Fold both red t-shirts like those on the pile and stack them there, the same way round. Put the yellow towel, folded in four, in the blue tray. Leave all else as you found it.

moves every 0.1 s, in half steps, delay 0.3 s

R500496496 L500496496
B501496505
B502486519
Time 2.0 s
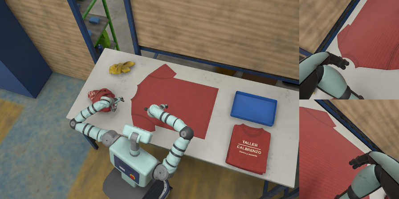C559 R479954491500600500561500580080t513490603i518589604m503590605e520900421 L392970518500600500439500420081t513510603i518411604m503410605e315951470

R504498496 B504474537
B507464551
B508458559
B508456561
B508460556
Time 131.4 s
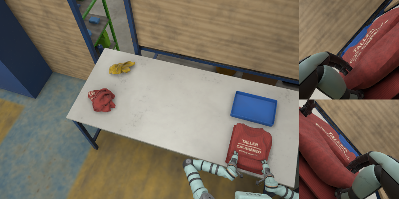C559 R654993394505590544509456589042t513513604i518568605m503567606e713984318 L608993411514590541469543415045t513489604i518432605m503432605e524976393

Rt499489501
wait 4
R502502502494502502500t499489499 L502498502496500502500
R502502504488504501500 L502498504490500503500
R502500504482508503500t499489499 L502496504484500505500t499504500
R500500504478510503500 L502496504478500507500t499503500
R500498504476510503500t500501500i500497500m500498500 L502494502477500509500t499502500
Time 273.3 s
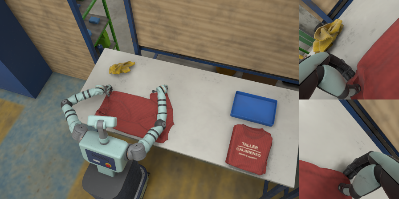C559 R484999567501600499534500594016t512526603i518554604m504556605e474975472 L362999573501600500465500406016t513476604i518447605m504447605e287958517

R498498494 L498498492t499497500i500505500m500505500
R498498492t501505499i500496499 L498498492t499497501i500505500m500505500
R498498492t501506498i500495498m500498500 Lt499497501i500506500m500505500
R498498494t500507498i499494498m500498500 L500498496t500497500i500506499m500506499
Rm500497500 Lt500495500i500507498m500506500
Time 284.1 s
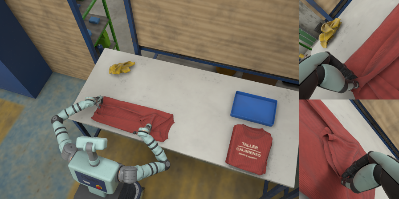C559 R450997472501600500535500594000t513536603i517547605m503543603e479994400 L347999542501600500465500406000t513469605i517458605m504459606e275956480

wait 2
Rt502511496 Lt502481493i499512495m500506496
Rt501502499i500497498m500506501 Lt501491496i500502498m499498498
Rt500488501i501509500m500515502 Lt500506499i500488501m499487500
Rt500480502i501515500m500519502 Lt500514499i500480500m499483500
Rt500479502i500516500 Lt500516500i500479500m500485500
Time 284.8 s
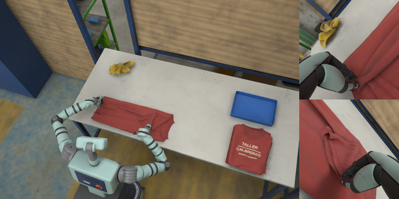C559 R450997472501600500534500594000t513536603i517547606m503543603e479994400 L346999542501600500465500406000t513469605i518459605m504459606e275957480

Rt500487501i500510500 Li500485499m500488500
Rt500495500 Lt500505500i500494500
hold
Ri500499500
hold
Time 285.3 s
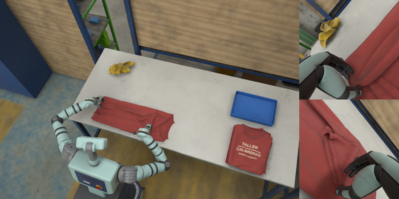C559 R450997472501600500534500594033t513516605i518563605m503562605e479994400 L346999542501600500465500406033t513484605i518437605m503439606e275957480

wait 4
R495496484t500499500i500502500m500501500 L495496480t500502500i500499500m500499500
R490492469t500498500i500503500m500502500 L488490461m500498500
R486468461506496498500t500496500i500504500m500504500e515486489 L481462451500504500500t500504500i500496500m500496500
R486440463512490497500t500498500i500502500m500502500e520472495 L477434449500510500500t500502500i500498500m500499500
R487426483512484497500t500495500i500504500m500504500e517464513 L480418467500516500500t500505500i500495500m500496500
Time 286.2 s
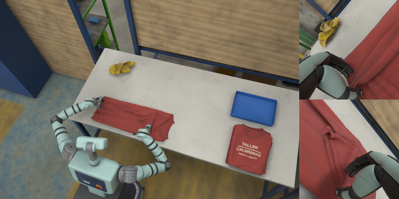C559 R449997470501600500534500594034t513516605i518563605m503563605e480994399 L346999539501600500465500406035t513484605i518437606m503437606e274956479

R492426506508480498500t500498500i500502500m500502500e506466528 L484416491500520500500t500502500i500498500m500499500
R495442518504482498500t500496500i500504500m500504500e498478530 L486432505498518500500t500504500i500496500m500496500
R497462518502486500500e494488528 L488452507498514500500
R497478510e495498516 L492474504
R498490502502498500500e496502506 L498488498
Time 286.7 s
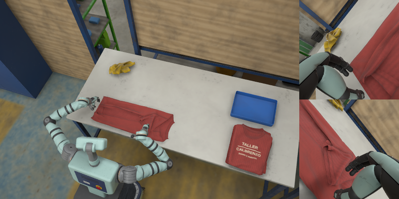C559 R446981466503600509522490597043t512511605i518567605m503567605e485986400 L341982531501600501454501411043t513489605i518433606m503433606e265947474

R500496496e496504502
hold
hold
hold
hold
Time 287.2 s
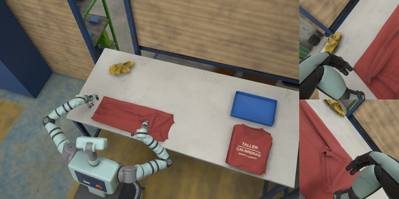C559 R446978468502599510517489598047t512509605i518569605m503570605e484984403 L339978532501600500450500413047t512491605i518430606m503431606e265944473

B501503504
B504514516
B507528533
B510540547
B512549558
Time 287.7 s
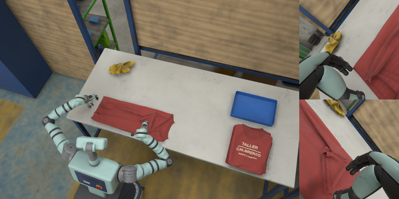C559 R445978469502599511516489598047t512509605i518570605m503570605e484984404 L337977532500600500451500413047t512491605i518430606m503431606e264944473

B513555564
B512555564
L502492492 B511551560
B510542550
B508530537
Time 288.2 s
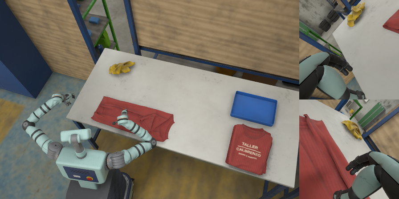C559 R399978499500599510496490599047t512509605i518570605m503570605e455984439 L281978539501600500470500405047t513491605i518430606m503431606e226944465

B504517520
hold
hold
hold
R496496500
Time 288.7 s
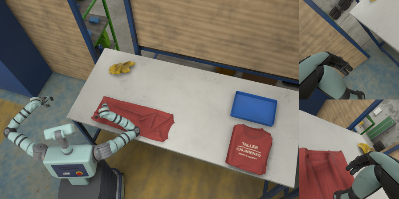C559 R365978512499599510482490598047t512509605i518570605m503570605e425985464 L243978535501600500483500401048t513491605i518430606m503431606e194944453

hold
hold
hold
hold
R500498504500496500500 L518496493500506500500
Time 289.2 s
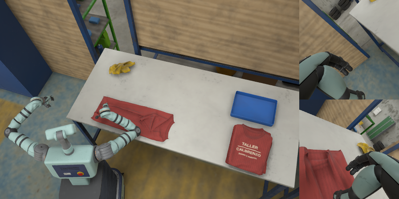C559 R366978512499599510482489598047t512509605i518570605m503570605e424984465 L244978535501600500483500401048t513491605i518430606m503431606e195944453

R493498512500490500500 L533496490500514500500
R487496519498486500500 L545496489500522500500
R487496523498484500500t500499500 L557496485500526500500t500501500
R487496523500482500500 L561496484500528500500
R487496523500482498500e463520514 L561496484502530500500
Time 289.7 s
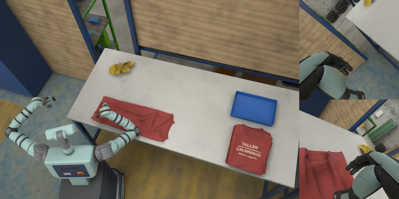C559 R365978514498599510477490597047t512509605i518570605m503570605e423986465 L249978534501600500476500403048t513491605i518430606m503431606e195945454

R485496523500482498500 L561496484502530500500
R485498523498482500500i500501500m500501500 L557498483500528500500m500499500
R487498523498482500500 L557498483500528500500
R487496523500482500500 L557496485500528498500
R487496523500484500500 L557496485500528498500
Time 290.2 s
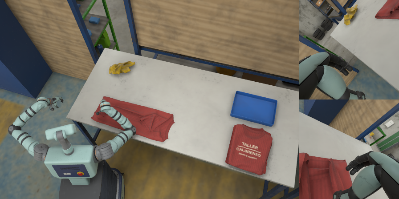C559 R360978522498600507459492591048t512509605i518570605m503570605e413989470 L267978529500600500448500414048t512491605i518430606m503430606e200948461

R487496521500484498500 L555496483500530500500i500499500
R487496521500482498500e467504514 L553496483500530500500
R487496521498482500500 L553496485500528500500
R485498521498482500500 L553496485500528500500
R487496521500482500500 L551496485500528500500
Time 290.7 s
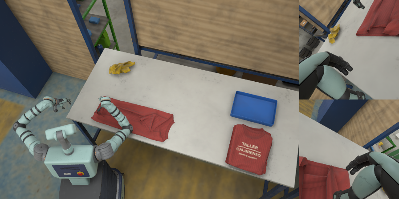C559 R357978529498600506444494583049t512509605i518570605m503570605e406990474 L282977526501600500427501432049t512491605i518430606m503430606e206951469

R487496519500482500500 L551496485500528498500
R487498519500482498500 L551498485500528498500
R487500519500484498500 L549500485500528500500
R487502519500484500500 L547502485500528500500
R487506519498482500500 L547504485502528500500
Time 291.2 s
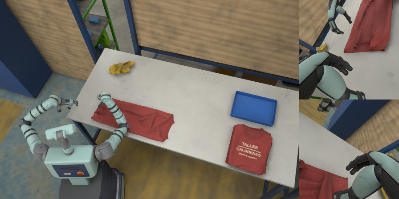C559 R353978535497600504432495573049t512509605i518570605m503570605e401988477 L295977522501600500412501452049t512491605i518430606m503430606e213953475

R487506519500482498500e469496512 L547508485502528500500
R487508517500482498500e469496510 L545510487500528500500
R487512517500482498500e473494508 L545510487500530500500
R487512517500484498500e473492508 L545512485500530498500
R487514517500484498500 L543514484500528498500
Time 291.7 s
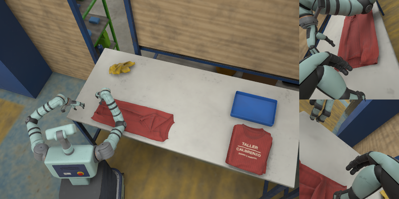C559 R349981541498600502419497559049t512509605i518570605m503570605e393986481 L309980519500600500402500480049t512491605i518430606m503430606e225957482

R487514517500482498500 L541516486500528500500
R489514517500482498500 L541516486502528500500
R489516517500482498500 L541516486502528500500
R487516515500484498500 L539516486500526500500
R489512509500488500500 L531512488500520500500
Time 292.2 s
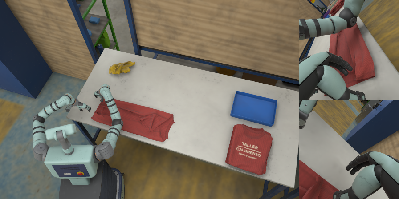C559 R346985547500600501411499546049t512509605i518570605m503570605e388984482 L320984516501600500400501506049t512491605i518430606m503430606e235960486

R494506506500492500500 L521508491500514500500
R496500502500496500500 L508502494500508500500
R498498498 L502498496
hold
hold
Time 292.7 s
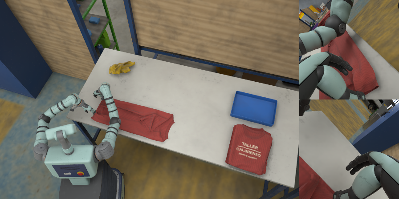C559 R343989551500600500406500534049t512509605i518570605m503570605e384981484 L329988513500600500403501526049t512491605i518430606m503430606e245963488

hold
hold
L498498500
L496498500
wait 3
Re510492505
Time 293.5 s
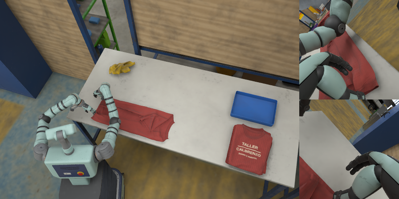C559 R343989551500600500406500534049t512509605i518570605m503570605e384981484 L328988513501600500403501526049t512491605i518430606m503430606e245963488

Re536478506
Re552466505
Re552458505
Re548454505
Re544450505
Re536448506
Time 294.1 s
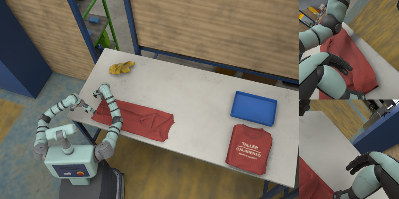C559 R343989551501600500406501534049t512509605i518570605m503570605e394975485 L328988513501600500403501526049t512491605i518430606m503430606e245963488

Re530446504
Re522446501
R502494498500500500500
hold
hold
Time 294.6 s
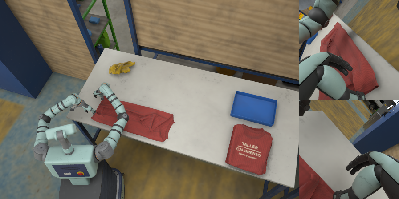C559 R343989551501600500406501534049t512509605i518570605m503570605e404964485 L328989513501600500403501526049t512491605i518430606m503430606e245963488

hold
R503528510t500499500i500501500 L500526500t500501500m500499500
R509558521e480524505 L502556500
R507570516 L502570500
R506564506 L500566500
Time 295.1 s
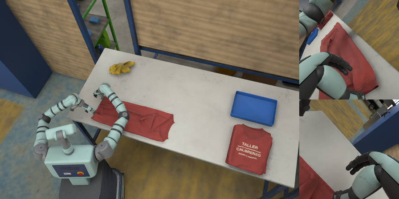C559 R343990551501600500406500534049t512509605i518570605m503570605e404961485 L328989514501600500403501526049t512491605i518430606m503430606e245965488

R502538500 L498538498
R500508498 L500510496
R500504496
Li500499500
Li500499499m500499499
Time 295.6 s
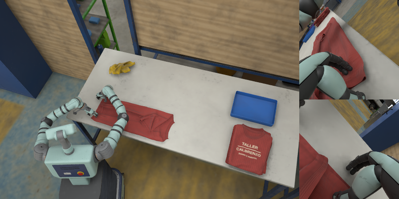C559 R345999555501600500406501534051t513507605i518571605m503570605e402966485 L329999514501600500403501526050t512492605i518430606m503429606e245973486

Rt501501500i500499500m500499500 Lt500499500m500501499
R502504498t501502500 Lt500497500i500501500m500501500
R504504496t501508500i500495500m500497500 L502498498t501491499i500504500m500503500
R506504496t501505500i500496500 L504498498t500499500i500502501m500500501
R506504496t501506500 L504500498t500495500i500505500m500502500
R504504496t500502500i500498500m500498500 L504500498t500499500i500503500m500502500
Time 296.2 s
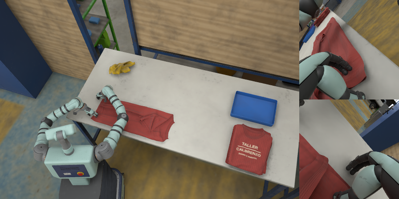C559 R345999554501600500406501534049t512508604i518570605m503569605e402966485 L329999514501600500403501526046t513490604i518430605m503430605e246973486

R504504496t501502500i500498500 L504500498t500497500m500501500
R506504496t501507500i500495500m500497500 L504500498t500493499i500505500m500502500
R506504496t501504500m500495500 L504498498t500498500i500504500m500504500
R504504496t500504500i500495500m500495500 L504498498t500497500i500504500
R504504496t500501500i500499500m500499500 L504500498i500504500m500504501
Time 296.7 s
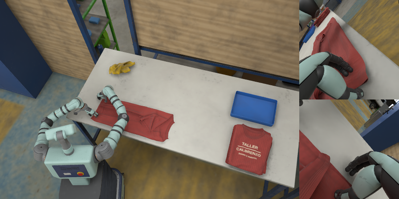C559 R346999554501600500406501534041t512512604i518566605m503567605e403966485 L330999513501600500403501526039t513486604i518435605m503434605e246973486

R504504496t501506499i500496499m500499499 L504500498t500497500i500504500m500504501
R504504496t500500501i500497500m500497500 L504500498t499500500i500501500m500501500
R504504496t500503501i500495500m500495500 L504500498t500495500i500503500m500501500
R504504496 L504500498t501489498i500507499m500502499
R504504496t500503501i500496500m500495500 L504500496t501484496i499510498m500504499
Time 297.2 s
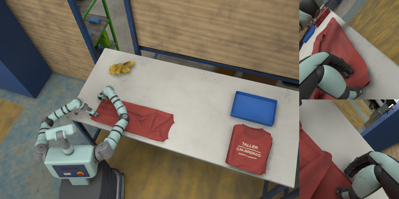C559 R348999553501600500406501534030t512518603i518559605m503562605e405967484 L332999513501600500403501526028t513481604i518440605m503440605e248973486

R506506496t501503500i500497500m500495500 L504500498t501485496i499510498m500505499
R506506496t501503500i500496500m500495500 L504500498i500508498
R504506496t500503500i500496500m500495500 L504498498t500494499i500505499m500503500
R504506496i500496500m500495500 L502498498t500496499i500504499m500503500
R504504496t500502501i500496500 L502498498i500504499m500503500
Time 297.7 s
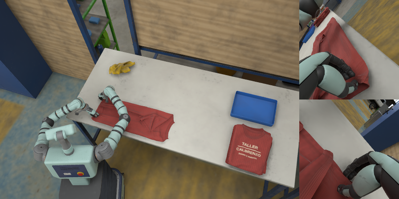C559 R349999553501600500406501534019t512523604i518555605m503555605e406967484 L333999513501600500403501526006t514466601i517450603m503445603e249973486

R504506496t500502501i500496500m500496500 L504498498t501495499i500505499m500503500
R504506496t500502501i500496500m500496500 L504498498m500503500
R506506496t500503501i500494500m500494500 L504498498t501494499i500506499
R506506496t500503501i500494500m500494500 L504500498t500493498m500503500
Rt500504500i500494499m500494499 L504500498i499507498
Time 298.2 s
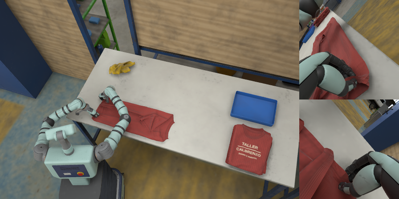C559 R350999553501600501406501534010t512527604i518549606m503550606e407967483 L334999512501600500403501526001t514465601i518452604m503449603e249973486

Rt500505500i500493498m500493499 Lt500492497i499508497m500504499
Rt500501500i500493498m501492499
Rt500502499i500498499m501496498 Lt501491496
Rt501509497i499493498m501495497
Rt502516495i498490496m500493496
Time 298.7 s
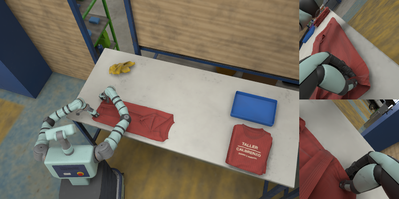C559 R350999552501600501406500534001t512530605i519545606m503545607e408967483 L335999512501600500403501526000t513465602i517453604m503452604e250973487

Rt502519493i498487495m500491496
hold
hold
Rm502493496
hold
